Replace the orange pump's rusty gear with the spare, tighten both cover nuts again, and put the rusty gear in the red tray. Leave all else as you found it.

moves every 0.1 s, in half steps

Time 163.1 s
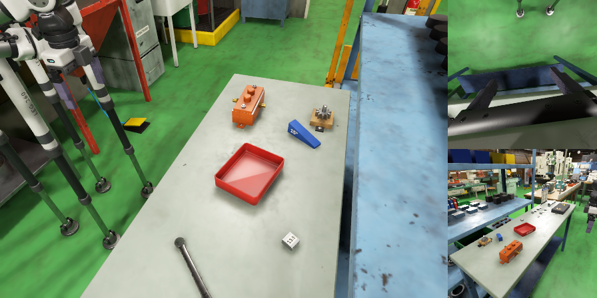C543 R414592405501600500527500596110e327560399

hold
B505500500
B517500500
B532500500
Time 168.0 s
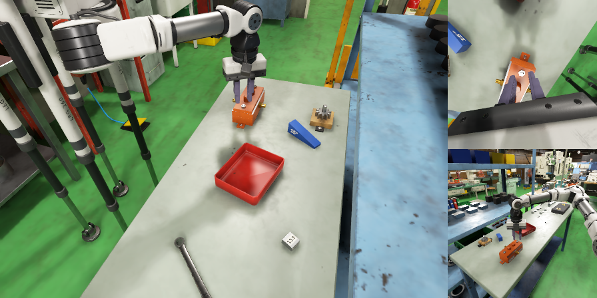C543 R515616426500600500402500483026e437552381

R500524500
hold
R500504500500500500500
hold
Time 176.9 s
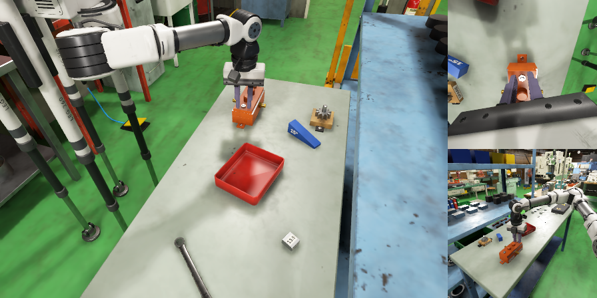C543 R515620426500600500401500514022e437555380

hold
hold
hold
hold
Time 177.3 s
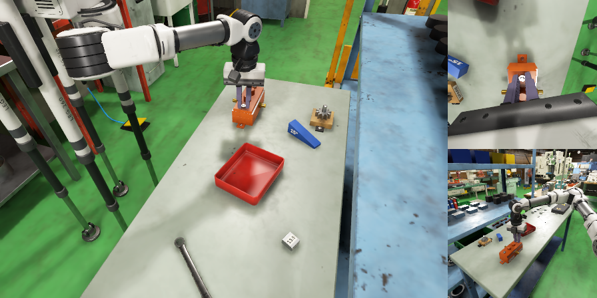C543 R515620426500600500401500514012e437555380

R500500500500500500495
hold
hold
R500500500500500500504
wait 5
R500500500500460500500
R500500500500420500500
R500500500500400500500
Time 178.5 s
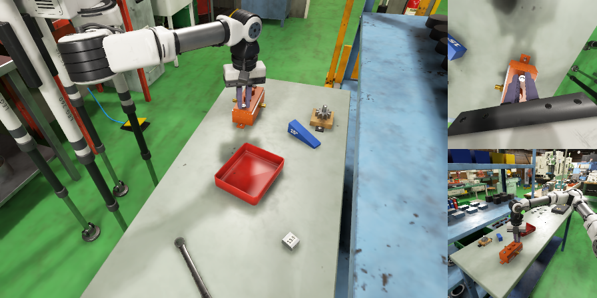C543 R515620426500600500403500476012e437557380

R500500500500392500500
R500500500500388502500
R500500500500388502500e507534494
R500500500502390500500
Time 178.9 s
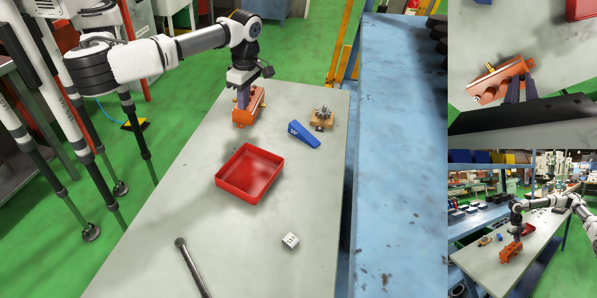C543 R515620426500600500451499413012e438562378

R502500500502390500500
R502500500502388500500
R502500501500388500500
R502500501500388500500
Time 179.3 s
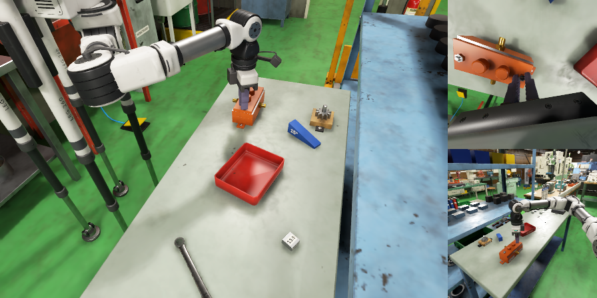C543 R515620426500600500530500405012e439567378

R500500502502388500500
R500500502502390501500
R500500502502390501500
R500500502502388500500
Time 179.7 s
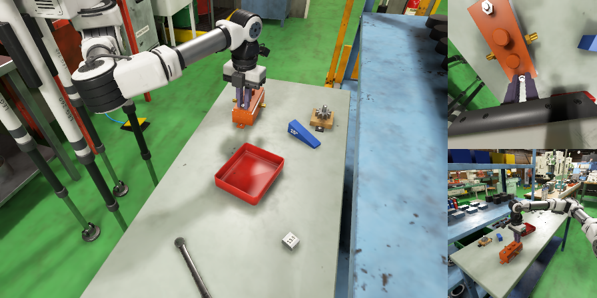C543 R515620426500600500590500457012e439571377

R500500502502388500500
R500500502500388502500
R500500502500388502500e506518501
R500500502502388501500
